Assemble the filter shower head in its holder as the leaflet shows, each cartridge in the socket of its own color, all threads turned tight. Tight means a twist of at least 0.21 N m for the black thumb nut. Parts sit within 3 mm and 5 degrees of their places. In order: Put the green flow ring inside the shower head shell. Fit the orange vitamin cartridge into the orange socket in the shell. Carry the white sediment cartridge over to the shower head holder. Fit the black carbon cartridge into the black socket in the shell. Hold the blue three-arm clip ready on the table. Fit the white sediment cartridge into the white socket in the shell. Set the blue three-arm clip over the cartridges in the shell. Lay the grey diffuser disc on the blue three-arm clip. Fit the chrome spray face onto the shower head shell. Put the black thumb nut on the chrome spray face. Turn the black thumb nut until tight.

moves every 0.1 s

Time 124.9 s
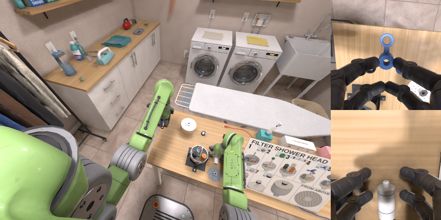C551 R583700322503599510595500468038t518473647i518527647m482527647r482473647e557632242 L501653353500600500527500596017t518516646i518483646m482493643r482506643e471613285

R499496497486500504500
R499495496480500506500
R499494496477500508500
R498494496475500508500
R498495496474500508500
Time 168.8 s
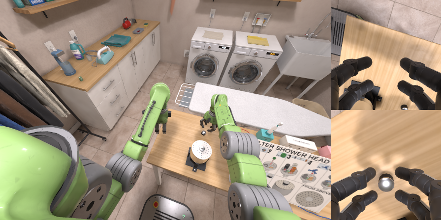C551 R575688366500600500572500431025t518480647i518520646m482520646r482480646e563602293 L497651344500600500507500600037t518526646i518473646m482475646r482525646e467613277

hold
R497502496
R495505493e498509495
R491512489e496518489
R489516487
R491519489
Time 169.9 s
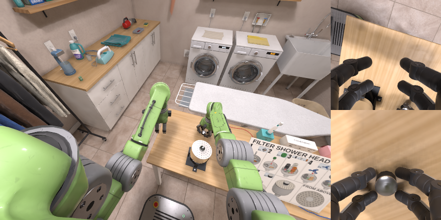C551 R570699362500600500572500431025t518480647i518520646m482520646r482480646e560610290 L497651344500600500507500600037t518526646i518473646m482475646r482525646e467612277

hold
hold
Rt500503500i500498500m500498500r500502500
Rt500508500i500493500m500492500r500508500
Rt500502500i500498500m500498500r500502500
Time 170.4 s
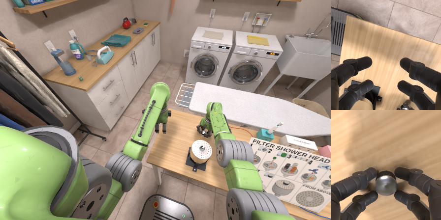C551 R571699362500600500572500431020t518482647i518519646m482519646r482481646e560610290 L497651344500600500507500600037t518526646i518473646m482475646r482525646e467612277

Rt500506498i500491497m500491497r500509497
Rt500503500i500497500m500497500r500503500
Ri500497501m500497501r500503501
Rt500499501i500502501m500502501r500498501
Rt500503498i500494497m500493497r500506497
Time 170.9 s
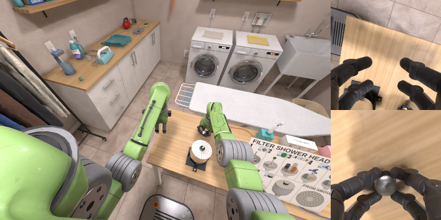C551 R571699362500600500572500431012t518487647i518514647m482514647r482486647e560610290 L497651344500600500507500600037t518526646i518473646m482475646r482525646e467612277

Rt500509495i500486493m500486493r500514493
Rt500508496i500489495m500489495r500511495
R500498499
R500492498i500491497
R499485497500498500500m500493498
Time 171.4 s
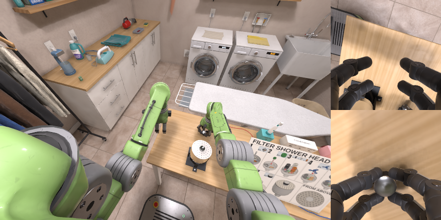C551 R570698362500600500572500431007t519488645i518512644m482510644r482490644e560610289 L497651344500600500507500600037t518526646i518473646m482475646r482525646e467612277

R497475491500492500500t499507497i500490496e498507485
R494465485500486500500i500489495m500492497r500509497e496510477
R492458478500482500500t499509496i500487494m500490495r500511496
R490454476500478500500i500485494m500488495r500512495
R489454474499476500500t499511496i500485494m500487495r500514495
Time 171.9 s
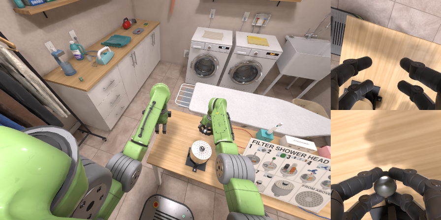C551 R567681354500600502587501451005t519489645i518510644m482509644r482490644e558614276 L497652344500600500507500600037t518526646i518473646m482475646r482525646e467613277

R489453475498476500500r500514494
R489454474498475500500m500487494
R488456472498475500500
R486462466498474500500
R483471460498473500500e494492469
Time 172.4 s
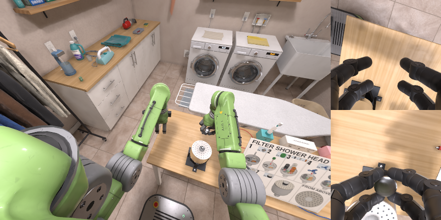C551 R561658340500600501600500495004t519490645i518510644m482509645r482490645e555606262 L497652344500600500507500600037t518526646i518473646m482475646r482525646e467613277

R481483454498474500500e493503464
R480492453499476500500e494510462
R483498459498480500500e496512468
R487501469498485500500e497511477
R492504483498491500500
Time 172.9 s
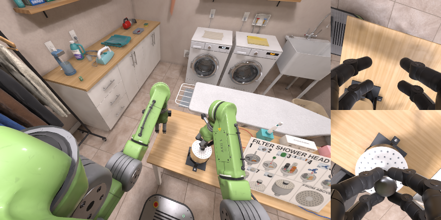C550 R553651321500600502595499531004t519490645i518510644m482509645r482490645e552610245 L497651345500600500507500600037t518526646i518473646m482475646r482525646e467612278

R497507493
R499505498
R500502499
hold
hold
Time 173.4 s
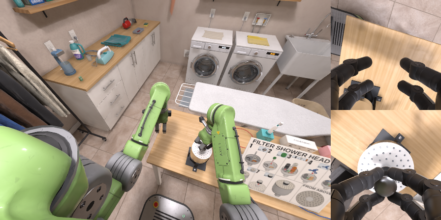C551 R551654318500600500593500536004t519490645i518510644m482509645r482490645e552611243 L497651345500600500507500600037t518526646i518473646m482475646r482525646e467612277

R500503498
R500506499
R500507500
R500507500
R500507499
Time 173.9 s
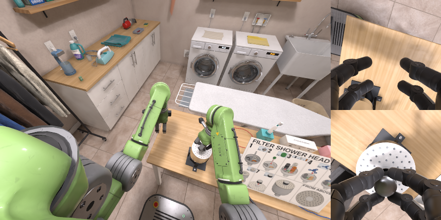C551 R551656318500600500593500536004t519490645i518510644m482509645r482490645e552612243 L497651345500600500507500600037t518526646i518473646m482475646r482525646e467612278

R500506498
R500503498
hold
R500500499
hold
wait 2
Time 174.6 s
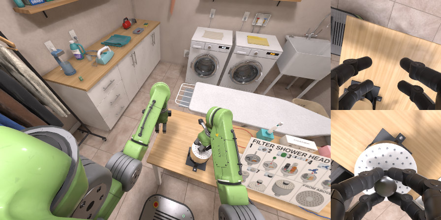C551 R551658318500600500593500536004t519490645i518510644m482509645r482490645e552614243 L497651345500600500507500600037t518526646i518473646m482475646r482525646e467612278

R500500499500505500500
R500500499500512500500
R500500499500531500500
R500500499500550500500
R499500499500559500500
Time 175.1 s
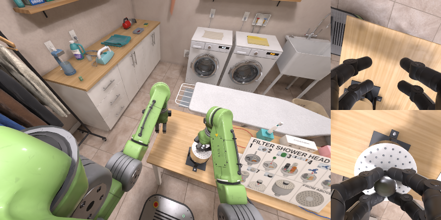C550 R551658318500600500600500494004t519490645i518510644m482509645r482491645e552616244 L497651345500600500507500600037t518526646i518473646m482475646r482525646e467612278

R499500499500560500500e500507502
R500500498500561500500e500502501
R500500498500561500500e500500500
R500500499500561500500e500500500
R499500499500561500500e500500501
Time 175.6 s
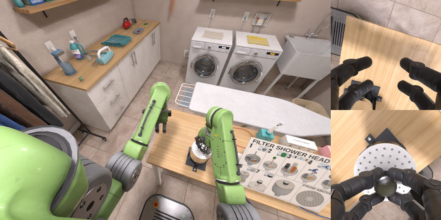C551 R551658318500600500539500408004t519490645i518510644m482509645r482491645e552618244 L497651345500600500507500600037t518526646i518473646m482475646r482525646e467612278

R499500499500561500500i501486494m501487494r501514494e500500501
R500500499500561500500i501486494m501487494r501514494
R500500499500561500500i501486494m501487494r501514494e500501501
R500500499500561500500i501486494m501487494r501514494e500498500
R500500498500561500500i501486494m501487494r501513494e500498501
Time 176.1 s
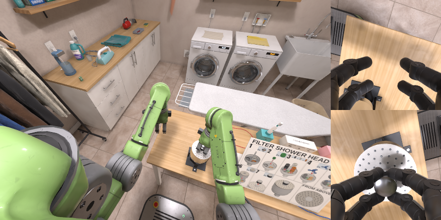C551 R551659318500600500434500424004t519490645i518510644m482509645r482491645e552619244 L497651345500600500507500600037t518526646i518473646m482475646r482525646e467613278

R500500498500561500500i501486494m501487494r501514494e500500501
R500500499500561501500i501486494m501487494r501514494e500500502
R500500499500560501500i502486494m502487494r502514494e500500502
R500500499500561500500i502486494m502487494r502514494e500500501
R500500499500561500500i502486494m502487494r502513494e500500501
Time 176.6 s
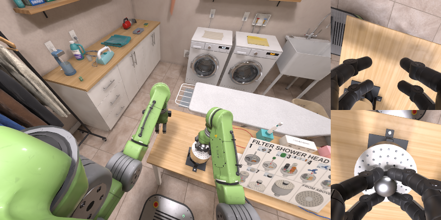C551 R551659318500600500403500525004t519490645i518510645m482509645r482491645e552619244 L497651345500600500507500600037t518526646i518473646m482475646r482525646e467613278

R500500499500561500500i502486494m502487494r502513494e500501501
R500500498500561500500i502486494m502487494r502513494e500501501
R500500498500561500500i502486494m502487494r502514494e500500500
R499500499500561501500i502486494m502487494r502514494e500500500
R500500499500561501500i502486494m502487494r502514494e500501501
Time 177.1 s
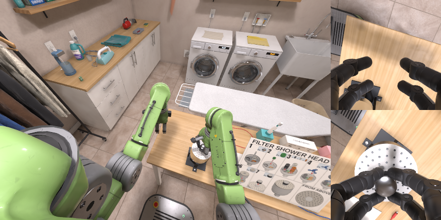C551 R551659318500600500469500595004t519490645i518510645m482509645r482491645e552619244 L497651345500600500507500600037t518526646i518473646m482475646r482525646e467613278

R500500499500561500500i502486494m502487494r502513494e500501501
R500500499500561500500i502486494m502487494r502513494
R499500499500557500500i502486494m502487494r502513494
R500500498500541500500i502486494m502487494r502514494
R500500498500522500500i502486494m502487494r502513494
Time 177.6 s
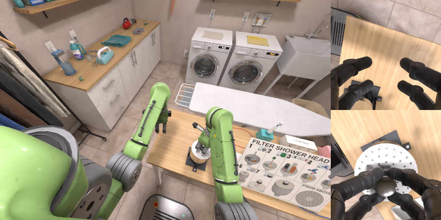C551 R551659318500600500568500573004t519490645i518510645m482509645r482491645e552622245 L497651345500600500507500600037t518526646i518473646m482475646r482525646e467613278

R500500499500508500500i502486494m502487494r502513494
R499500499500502500500i502486494m502487494r502513494
Ri502486494m502487494r502514494
Ri502486494m502487494r502514494
Rt499507497i502490496m502490496r502510496
R500500499500499500500t500502499i501496499m501497499r501504499
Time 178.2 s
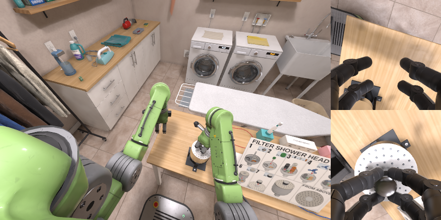C551 R551659318500600500576500565004t519490645i518510645m482509645r482490645e552622245 L497651345500600500507500600037t518526646i518473646m482475646r482525646e467613278

R500500499500498500500t500499500i500501500m500501500r500499500
R500500499500497500500t500499500i500501500m500501500r500499500
R500501499500494500500t500498500i500501500m500502500r500498500
R500500499500482500500t500497500i500502500m500502500r500498500
R499500498500468500500t499495500i500503500m500505500r500496500e500492497 Le500501501
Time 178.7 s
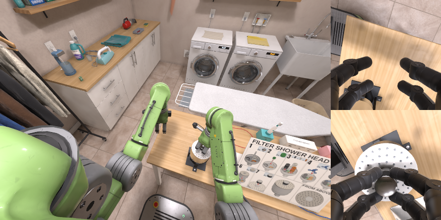C551 R551659318500600500562500578011t519487645i518514645m482512645r482487645e552622245 L497651345500600500507500600037t518526646i518473646m482475646r482525646e467613278

R500500499500454500500i500503500m500505500
R500500499501444500500t499497500i500502499
R500500499501440500500t500499500
R500499499500439500500i500499500
R500499499500439500500e500496500
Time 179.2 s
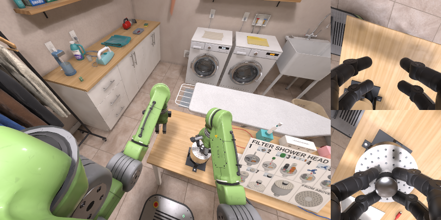C550 R551660318500600500465500594016t519484645i518516645m482516645r482485645e552617243 L497652345500600500507500600037t518526646i518473646m482475646r482525646e467614278

R500499499500440500500t500499501i500501501m500501501r500498501
R500499499500440500500e500499500
R499499499501439500500m500501501e500500500
R499500499501439500500t500499501i500502501m500501501r500498501e500501500
R500499499500439500500i500502501m500501501e500500501
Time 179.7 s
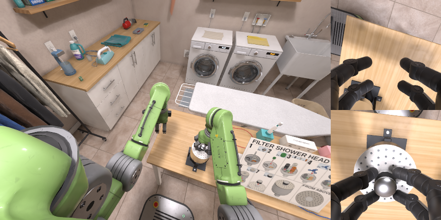C551 R551659318500600500400499510019t519482647i518517646m482518646r482483646e552616243 L497651345500600500507500600037t518526646i518473646m482475646r482525646e467613278

R500500498500439500500t500499500i500502501m500501500e500500501
R500500499500439500500t500499500m500501500r500499500e500500501
R500500499500439500500e500500501
R500499499501440500500e500500501
R500499499501440500500e500500500
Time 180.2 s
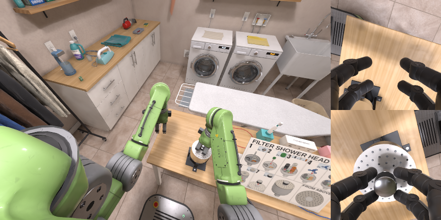C551 R551659318499600500447500415021t519481647i518518647m482519646r482481647e552616243 L497651345500600500507500600037t518526646i518473646m482475646r482525646e467613278

R500499499501439499500e500500501
R500500498500439499500e500501501
R499500498500439500500e500500501
R499499499500439500500e500500501
R500499499501439500500e500500501
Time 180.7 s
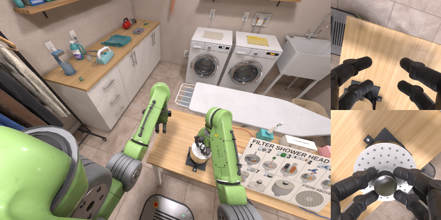C551 R551659318500600500543500410021t519481647i518518647m482519646r482481647e552616243 L497651345500600500507500600037t518526646i518473646m482475646r482525646e467613278

R500500499500439500500e500501501
R500499499500439500500e500500501
R500499499500439500500
R500499499501441500500e500497499
R500500499500448500500e500500500
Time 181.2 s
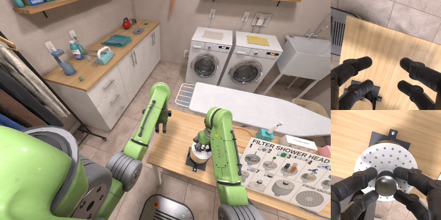C551 R551659318500600500600500508021t519481647i518518647m482519646r482481647e552614243 L497651345500600500507500600037t518526646i518473646m482475646r482525646e467613278

R500500499500459500500
R500499499500477500500
R500499499500492500500
hold
hold
R500500499500501500500t500503500i500497500m500498500r500503500
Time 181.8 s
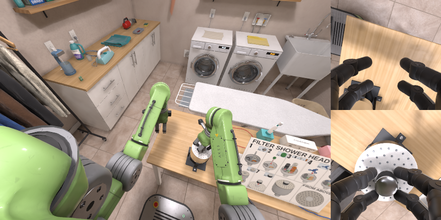C551 R551659318500600500593500536021t519481647i518518647m482519646r482481647e552614243 L497651345500600500507500600037t518526646i518473646m482475646r482525646e467613278

R500500499500502500500t500505500i500495500m500495500r500505500
R500500498500503500500t500505500r500505500
R500499499501504500500t500505500i500495500m500495500r500505500
R500499499500503500500t500504500i500498500m500495500r500504500
R500499499500505500500t500504498i500494498m500495498r500506498
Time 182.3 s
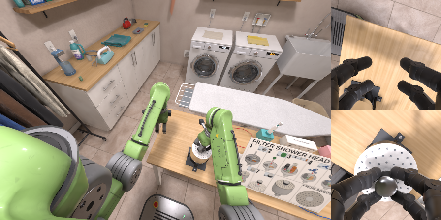C551 R551659318500600500595500531011t519487647i518514647m482513647r482487647e552614243 L497651345500600500507500600037t518526646i518473646m482475646r482525646e467613278

R500500499500517500500t500507497i500489496m500490496r500510496
R500500499500531500500t500508496i500486494m500488494r500512494
R500499498500545500500
R499499498500555500500t499509496i500486494m500488495r500513495
R499499499500560500500t499510496i500485494m500486495r500514494e500506502
